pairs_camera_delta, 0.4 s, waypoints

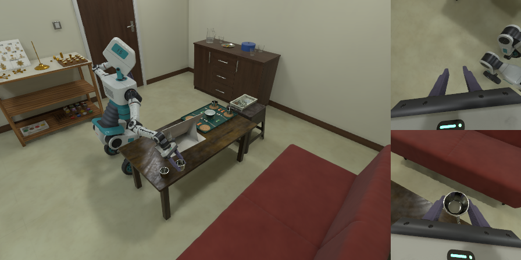R -96 252 1542, 56 79 24, -43 53 -74, 66. L -690 -529 2432, 24 79 57, -3 59 -81, 45. Base. Camera 1245, 2 -81 -59

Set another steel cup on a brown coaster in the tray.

R: position x=+38 y=-134 z=+31 rotation rx=+0.4 ry=-7.6 rz=-5.8 grip=-10 | L: position x=+0 y=+0 z=+0 | base forward=+0 left=+0 turn_left=+0.0
